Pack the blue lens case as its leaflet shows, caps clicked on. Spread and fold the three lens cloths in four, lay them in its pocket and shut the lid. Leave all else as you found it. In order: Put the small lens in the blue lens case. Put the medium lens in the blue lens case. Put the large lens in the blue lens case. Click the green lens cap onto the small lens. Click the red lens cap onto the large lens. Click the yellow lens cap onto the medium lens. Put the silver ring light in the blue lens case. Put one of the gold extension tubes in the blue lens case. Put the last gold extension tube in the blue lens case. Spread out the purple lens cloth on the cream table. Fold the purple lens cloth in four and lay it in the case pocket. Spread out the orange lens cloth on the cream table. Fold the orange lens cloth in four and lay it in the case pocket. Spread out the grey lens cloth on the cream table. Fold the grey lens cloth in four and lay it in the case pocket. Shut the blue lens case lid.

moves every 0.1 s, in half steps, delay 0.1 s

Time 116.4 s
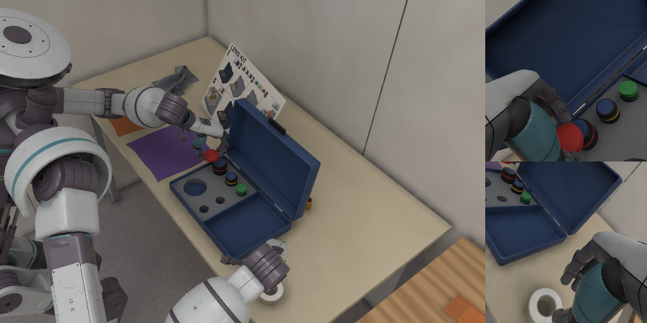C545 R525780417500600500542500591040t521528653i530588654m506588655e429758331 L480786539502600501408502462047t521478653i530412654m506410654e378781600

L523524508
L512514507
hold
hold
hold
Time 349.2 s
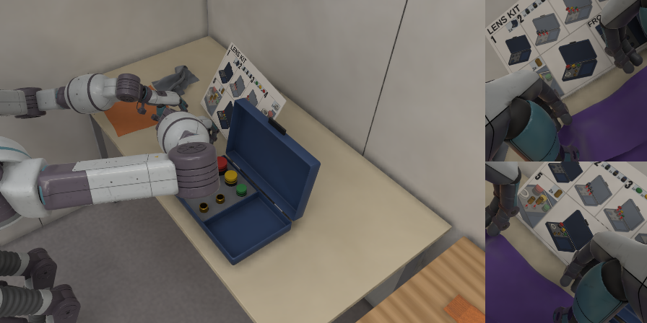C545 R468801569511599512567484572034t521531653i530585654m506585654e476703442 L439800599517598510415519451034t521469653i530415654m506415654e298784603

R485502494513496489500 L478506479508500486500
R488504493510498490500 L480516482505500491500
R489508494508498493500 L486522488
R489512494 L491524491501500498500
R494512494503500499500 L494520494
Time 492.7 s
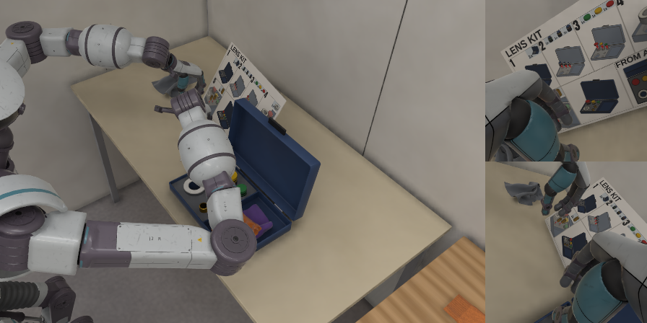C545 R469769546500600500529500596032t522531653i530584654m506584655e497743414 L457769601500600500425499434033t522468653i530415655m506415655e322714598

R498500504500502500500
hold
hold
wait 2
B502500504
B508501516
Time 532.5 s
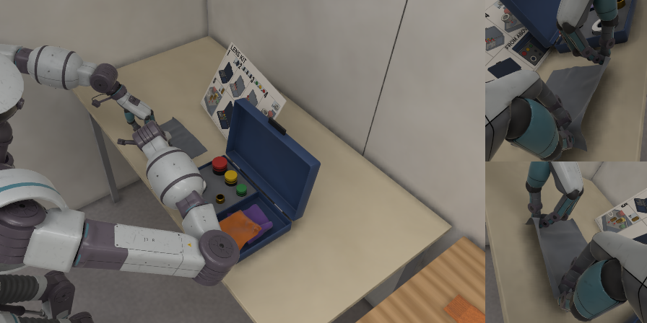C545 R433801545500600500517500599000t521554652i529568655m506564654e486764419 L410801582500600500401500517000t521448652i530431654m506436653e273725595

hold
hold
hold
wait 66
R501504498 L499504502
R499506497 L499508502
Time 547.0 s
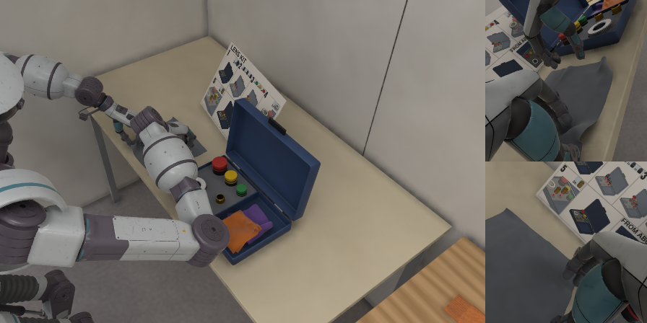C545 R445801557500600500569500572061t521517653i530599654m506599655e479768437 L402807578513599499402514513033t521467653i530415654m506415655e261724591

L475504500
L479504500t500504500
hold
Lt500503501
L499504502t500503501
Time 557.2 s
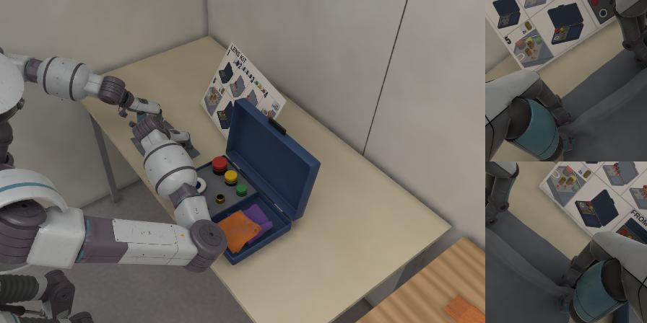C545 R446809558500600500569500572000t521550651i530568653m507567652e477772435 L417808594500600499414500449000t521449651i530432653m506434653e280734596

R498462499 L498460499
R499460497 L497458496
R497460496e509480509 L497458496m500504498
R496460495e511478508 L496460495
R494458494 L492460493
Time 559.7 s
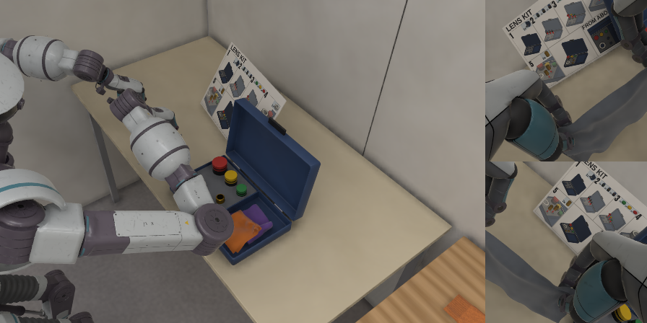C545 R436776547500600500569500572000t521551651i530568653m507567652e481761440 L406775583500600500414500450000t521450652i529433654m506434653e269721595

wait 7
R500508500 L500506500
R504514500 L503514499
R508520502 L506522501
R512524507 L509526505
R516528513 L514528512
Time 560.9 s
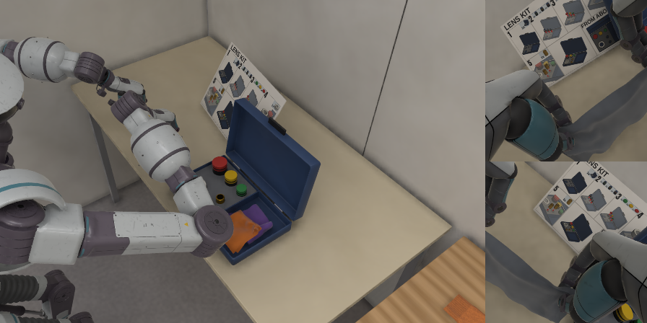C545 R437778548500600500569500572000t521551651i530568653m507567652e481762439 L407777583500600500414500450000t521450652i529433654m506434653e270722595

R518528517 L518526517
R522526519 L522526519
R523524520 L523526520
R523524520e502498496 L523524520
R525524521 L524522522
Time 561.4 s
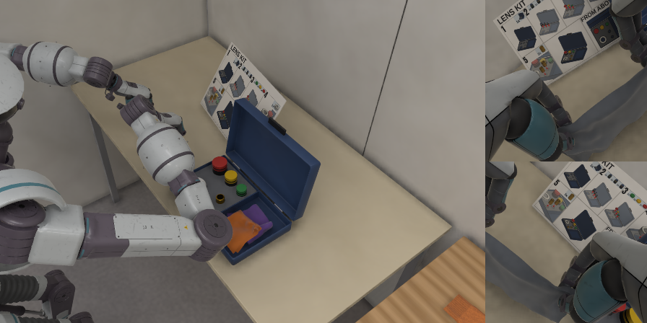C545 R441785551500600500569500572000t521551651i530568653m507567652e481764438 L411784586500600499414499450000t521450652i529433654m506434653e275726596

R525520521 L525522521e524506506
R525520521 L525522521
R526522523 L526520523
R524522522 L524522522
R524522522 L524522522
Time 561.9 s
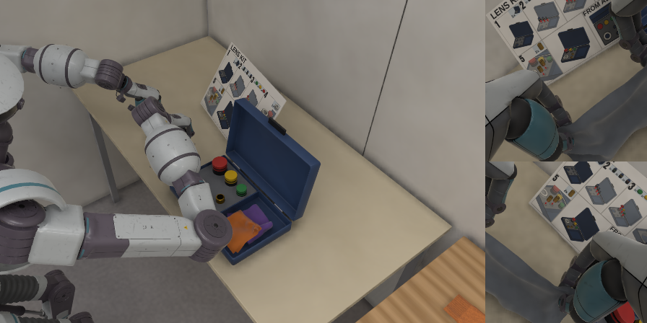C545 R449792558500600499569501572000t521551651i530568653m507567652e480764438 L419791593499600499414499450000t521450652i529433654m506434653e281729598

R525522521 L525522521
R525522521 L525522521
R527520522e499498502 L527520522
R527520522e500496504 L526520523
R527520522 L524522522
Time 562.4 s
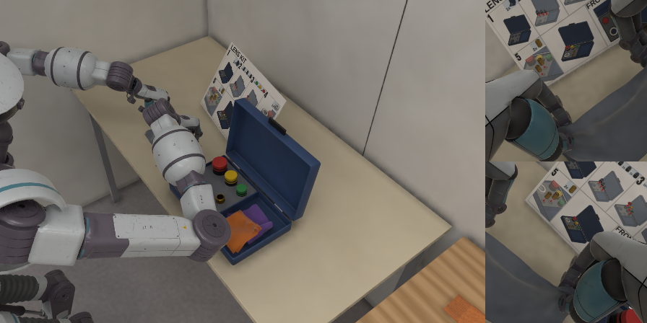C545 R456798564500600499569501572000t521551651i530568653m507567652e479765439 L425797599500600499414499450000t521450652i529433654m506434653e288733598

R527522522 L525522521
R526518523 L526520523
R526518523 L526520523
R524520522 L525520521
R523518520 L523516520
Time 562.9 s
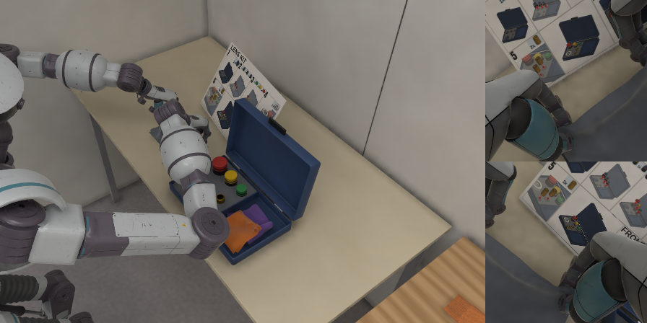C545 R463803570500600499569501572000t521551651i530568653m507567652e478766441 L433802605499600499414499450000t521450652i529433654m506434653e294736599

R519514515 L518512517e520502502
R515508510 L514508512e512498502
R510506508 L510506508
R504504505 L505506503
hold
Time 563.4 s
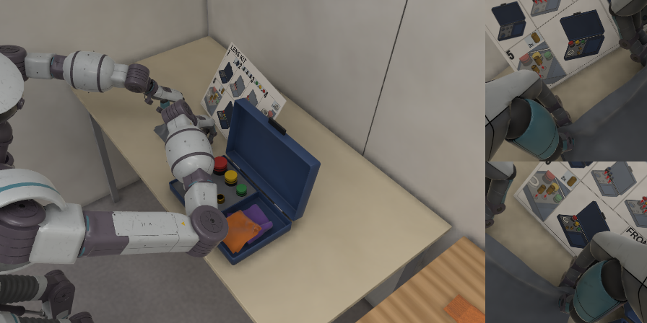C545 R468806574500600500569500572000t521551651i530568653m507567652e477766443 L437806609500600499414499450000t521450652i529433654m506434653e299737599

hold
hold
Rt502511496i500492497m500499499 Lt502486495i500509496m501501499
Rt501498500i500502500m499507501 Lt501500499i500498499m500493501
Rt501484502i500514501m499516502 Lt501515501i500486500m500483501
Rt500479502i500518501m499518502 Lt500521502i500482501m500483501
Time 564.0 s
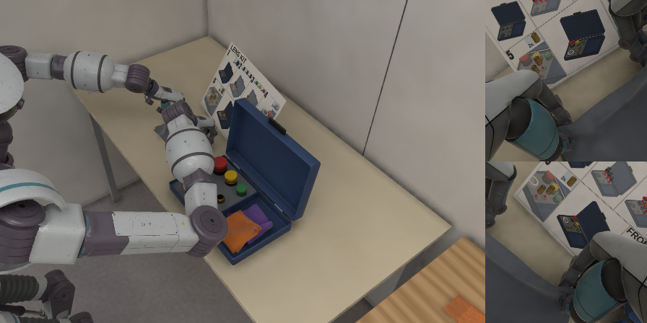C545 R468807574500600500569500572000t521551651i530568653m506569652e477766443 L438806609500600500414500450000t521449651i530432654m506432653e299738599

Rt500482502m500512501 Lt500520502i500484501m500487501
Lt500510501i500493501
Lt500503500
hold
hold
hold
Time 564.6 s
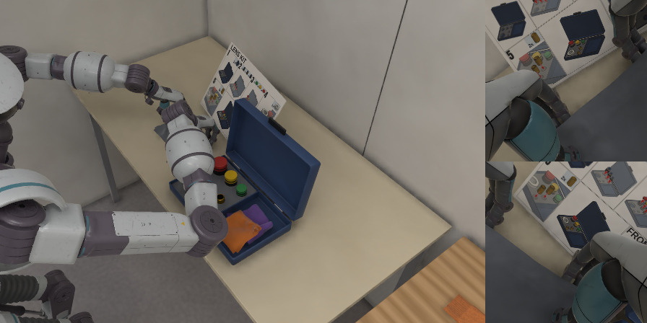C545 R468807574500600500569500572036t521529653i530586654m506586654e477766443 L438806609500600500414500450036t521470653i530414655m506414654e299738599

hold
Rt500501500
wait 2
R502482501e508486502 L502482501500502500500
R502464501500498500500e511478504 L504464502
R500454500500494500500e512476502 L505454503500506500500
R496456498500490500500 L506456501500510500500
R496456495500488500500 L506458501500512500500
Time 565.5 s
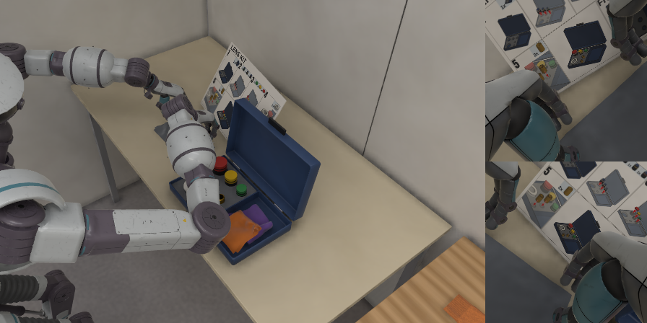C545 R468799574500600500567500574036t522530653i530586654m506586654e479763443 L438798609500600500412500453036t521470653i530414655m506414654e299735600

R496462495500488500500 L504460500500512500500
R496476498500492500500 L503474499500508500500
R498490499499496502500
hold
hold
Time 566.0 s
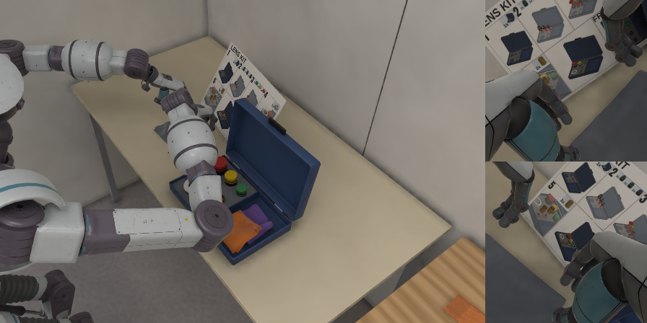C545 R467792573500600500561500579036t522530653i530586654m506586654e481759442 L439792609500600500409500459036t521470653i530414655m506414654e299733601

hold
hold
R498500499500496500500t500496500i500504500m500504500 L500500500500504500500t500503500i500497500m500497500
R496500498500492500500t500492500i500508500m500508500 L502500501500508500500t500506500i500494500m500493500
R494500494500486500500t500489500i500510500m500510500 L501500503500512500500t500509500i500491500m500490500
R493502492500482500500t500490500i500510500m500510500 L501500503500514500500t500511500i500489500m500489500
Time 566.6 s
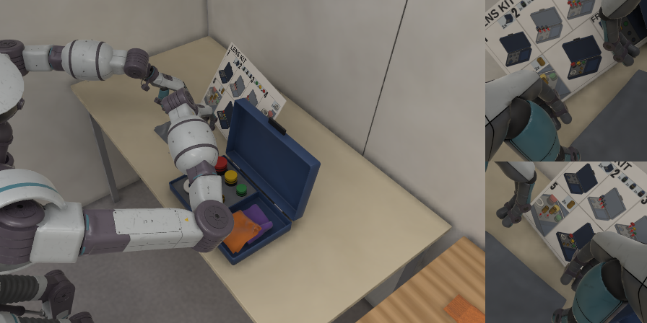C545 R467792573500600500559500581043t521527653i530590654m506590654e482759442 L439792609500600500408500462042t521473653i530411655m506411655e299733601

R494502490500480500500 L501500503500518500500
R494500490500478500500e512492479 L501500503500520500500
R491500491500476500500e512490479 L501500503500520500500
R491500491499476502500 L501500503500520500500
R492500489499478502500 L501500503498520499500
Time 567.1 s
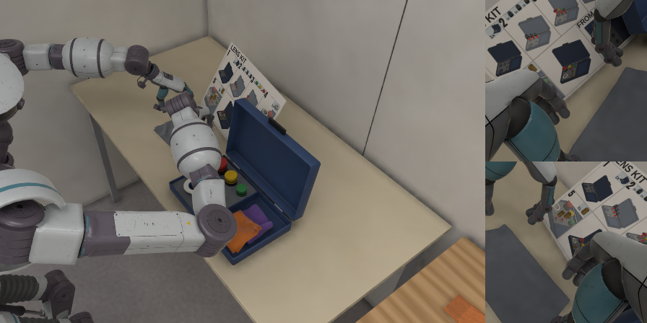C545 R465792571501600500542500591063t521517653i530600654m506600654e484758437 L440792610500600500403500477063t521484653i530400655m506400655e299732601

R492500489501478503500 L501500503498520499500
R491500491501476503500 L501500503500522500500e508494502
R492500489500476500500 L501500503500522500500
R492500489500478500500 L501500503500520500500
R491502491499478502500 L501502503500520500500
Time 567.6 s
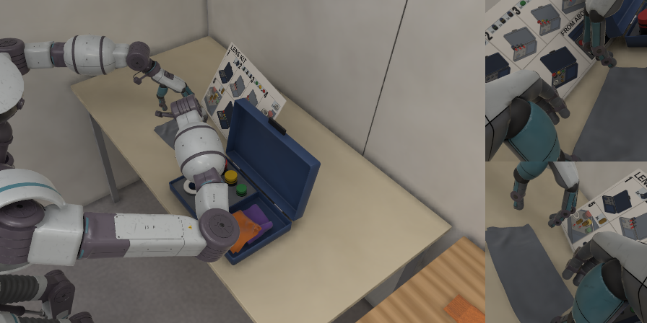C545 R463792568501600500521500598063t521517653i530600654m506600654e486757433 L440791611500600500400500497063t521484653i530400655m506400655e300731601

R491500491499476502500 L503500504500520500500
R493500492499476502500 L501500503497520501500
R493500492500478500500 L502502501497520501500
R492502493500478500500e506490494 L504502497500520500500
R489502499502476501500 L505504496500520500500
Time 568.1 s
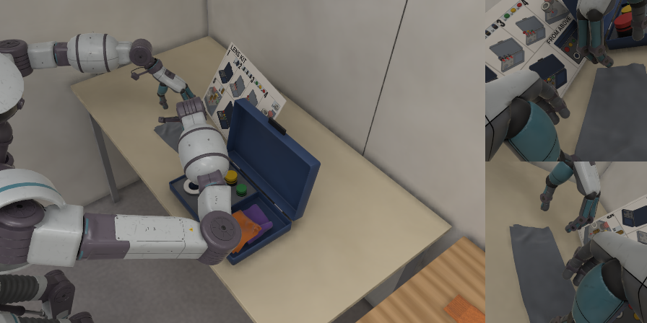C545 R460792565501600500500500600063t521517653i530600654m506600654e487756430 L440792611500600500401500517063t521484653i530400655m506400655e303733601

R489502503502476501500 L506502494499520502500
R490504506500478500500 L506504494497520501500
R490504506500478500500 L507504495497522501500
R490504506500476500500 L506506494499520502500
R490502506500476500500 L507504492500520500500
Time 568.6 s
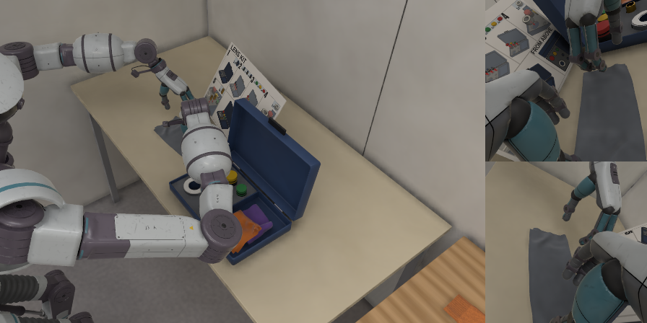C545 R457793566501600501478499598063t521517653i530600654m506600654e487755431 L441793610500600499407500536063t521484653i530400655m506400655e308735601

R488502505500478500500 L506504494500520500500
R488504505500478500500 L506504494497520501500e525500500
R488504505500476500500 L507504492497520501500
R490504506500476500500 L506504494499520502500
R490504506501478498500 L507504495499522502500
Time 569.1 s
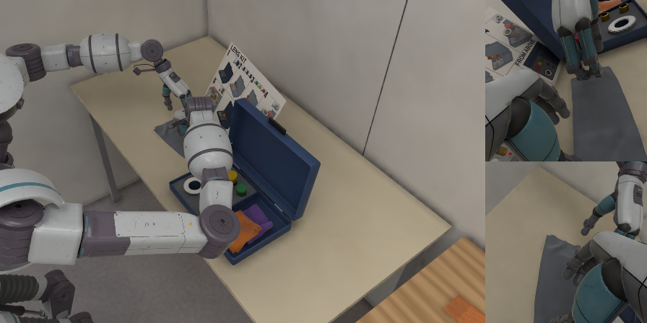C545 R455794567502600501459499591063t521517653i530600654m506600654e486754435 L443794608500600498414501551063t521484653i530400655m506400655e314736600

R490504506503478499500 L508504493499522502500
R490504506500478500500 L510506490499518502500
R486506508500478500500 L513508484498516499500
R481510519500482500500e491498529 L520512477500514500500
R473516529500486500500e487500536 L526518469499512502500
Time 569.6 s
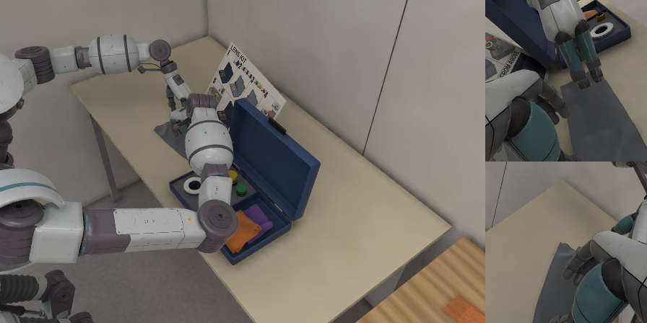C545 R451795569502600503439499579063t521517653i530600654m506600654e484755439 L446795605499600497426501567063t521484653i530400655m506400655e321738600

R467522539500492500500 L533522461499510502500
R466528541500496500500 L530524462500508500500
R469528536500498500500 L524526468e523508495
R478526527501498498500 L517524477500502500500
R487522516 L512520486
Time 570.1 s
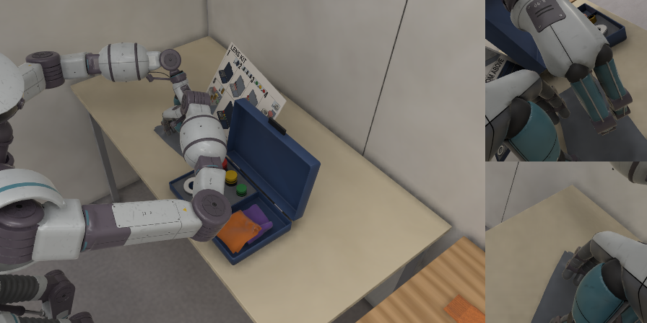C545 R444801578501600503433499575063t521517653i530600654m506600654e479757450 L452800596498600497432501573063t521484653i530400655m506400655e330742598

R493520508 L505520491
R498512504 L502512496
L501504498
hold
hold
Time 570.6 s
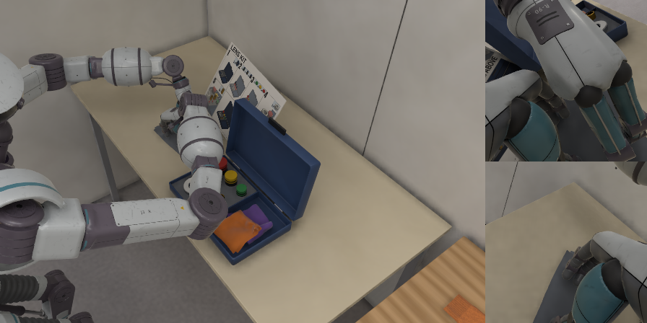C545 R441806581502600503433499574063t521517653i530600654m506600654e477758452 L455805594498600497432501574063t521484653i530400655m506400655e331743597

R498504499 L498504499
R498508499 L498508499
R498512499 L498510499
R498510499 L500510500
R498506499
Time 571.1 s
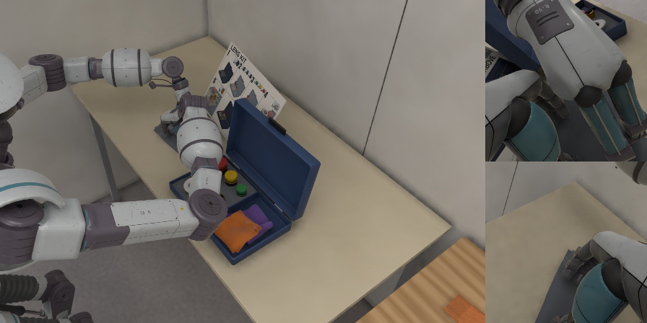C545 R441807581502600503433499574063t521517653i530600654m506600654e477759452 L454806593498600497432501574063t521484653i530400655m506400655e331744597

hold
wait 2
R500502500 L498502499
R500506500 L498506499
R500508500 L500510500
R500508500 L500510500
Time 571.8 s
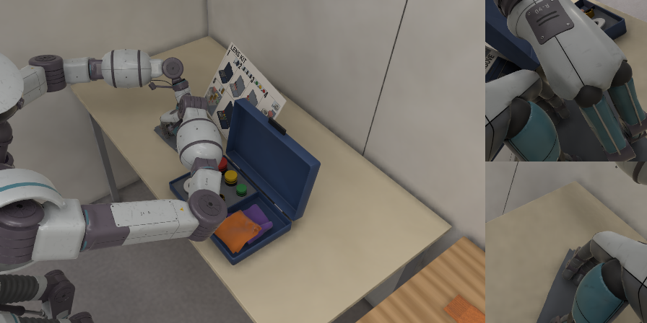C545 R441809581502600503433499574063t521517653i530600654m506600654e477760452 L454808593498600497432501574063t521484653i530400655m506400655e331745597

R500508500 L500510500
R502508501 L500512500500502500500
R502508501
R502510501i500500501
hold
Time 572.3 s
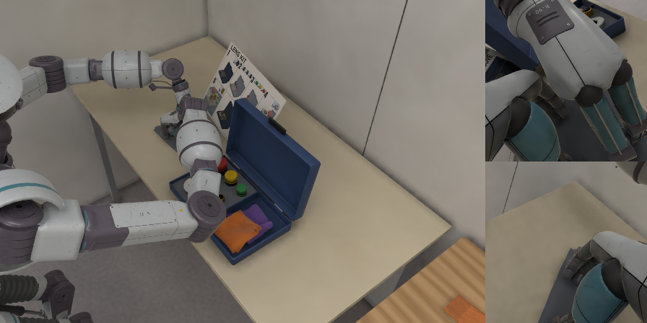C545 R441809581502600504433498574063t521517653i530600654m506600654e476761452 L454808593498600497433501574064t521484653i530400655m506401654e331745597

Lt500499500
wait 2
R502510501498500499500 L500510500
Rt500500501i500501500
R502508501500500500500 L500512500m500499501
Li501500500
Rt501500500 Lt500498501i501500499
hold
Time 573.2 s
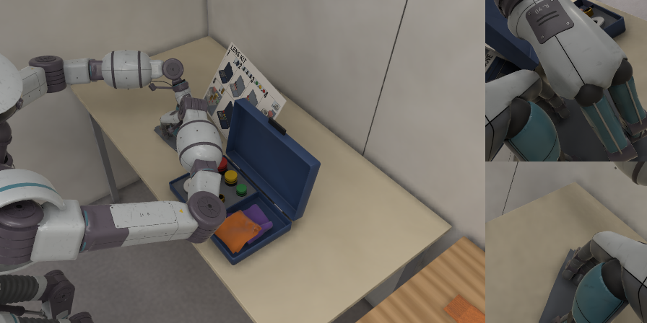C545 R441809581501600504433498574063t521516654i530600655m506600654e476761451 L454808593498600497433501574064t521484653i530400655m506401654e331745597

hold
L500512500t500498500i499500501
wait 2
Rt502500500
L500512500500500500500m500498500
Lt500498499
hold
